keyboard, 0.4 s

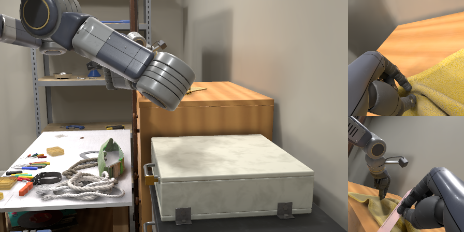R -103 109 1246, 13 56 82, 33 -81 49, 0, tips 7 45 123, 18 43 123, 6 43 69, -10 41 61, -21 40 56. L 3 166 1542, 32 95 5, -63 24 -74, 0, tips 16 -36 124, 16 -58 125, 6 -43 73, -9 -41 65, -22 -39 59. Camera 1236, 0 19 98, 100 0 0

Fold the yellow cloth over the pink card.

R> s1 thumb 0 -21 10 index -5 24 13 middle 0 0 2 ring 0 0 2 little -1 0 0
